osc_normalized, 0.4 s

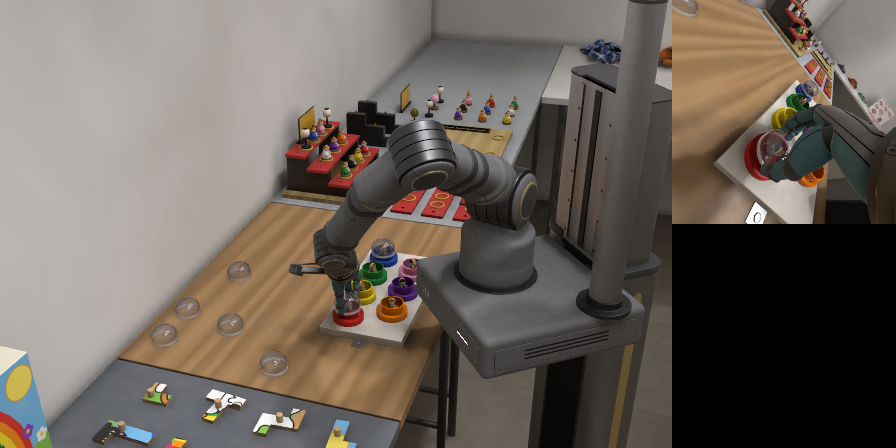R 290 -177 56, -1 -1 -100, -58 -81 2, 45, tips 13 9 104, 18 67 105, 4 68 105. Base. Camera 686 1103 936, -25 -85 -46, -95 30 -3

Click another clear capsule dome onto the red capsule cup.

[0.001, 0.005, -0.026, 0.008, -0.001, -0.002, 0.24, -0.004, 0.020, -0.003, -0.004, -0.016, -0.003, 0.000, 0.000, 0.000, 0.000, 0.000, 0.000]
